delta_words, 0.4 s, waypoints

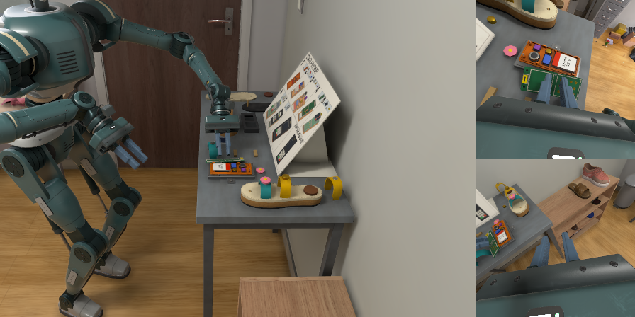R -236 604 894, 74 57 -34, -42 0 -91, 26. L -13 707 1119, 11 68 -72, -99 0 -16, 17. Base. Camera 749, 3 55 84, 100 -5 0

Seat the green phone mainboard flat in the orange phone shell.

R right 0 L down 14 near 4 tipnear 1
